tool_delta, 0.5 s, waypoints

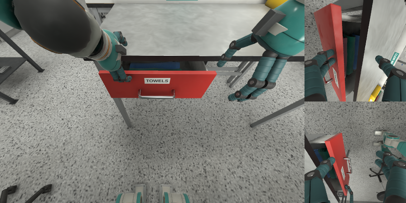R 199 191 203, -16 99 6, 0 6 -100, 99, tips 0 -59 146, 12 58 146, -12 58 147. L -94 225 320, 11 72 68, -1 -69 73, 99, tips 0 59 146, 12 -58 146, -12 -57 147. Base. Head 0 56. Camera 1027, 0 83 56, 100 0 0

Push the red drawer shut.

R500499500500500500501t500500500i500500500m500500500 L502527523496499501497t500500500i500506502m500500501 B500500500 E501500
